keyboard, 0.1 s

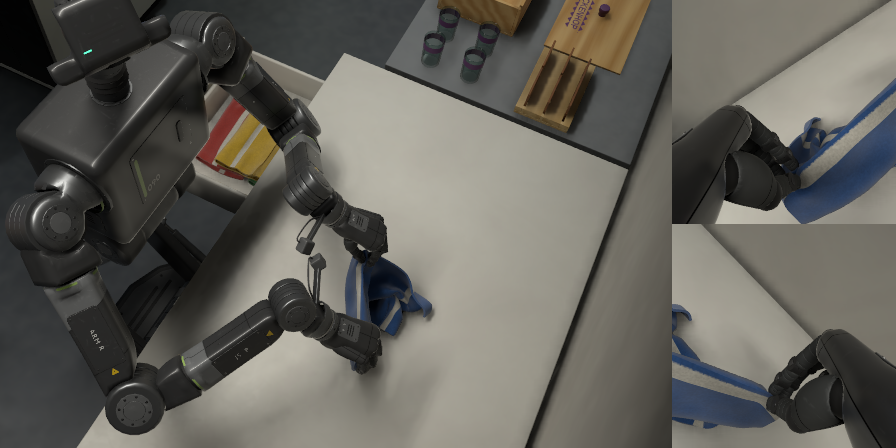R 112 1354 508, 15 99 -3, 97 -15 -21, 0, tips 17 36 125, 22 50 125, 7 50 126, -12 47 121, -27 49 109. L 125 1355 703, 14 99 -4, -96 15 24, 1, tips 16 -35 125, 21 -52 126, 1 -50 127, -13 -47 122, -27 -49 109. Base. Camera 2287, 4 87 50, 100 -4 0

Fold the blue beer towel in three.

R> a7 r8 e2 L> d1 r8 s1 k1 e1 l1 x1
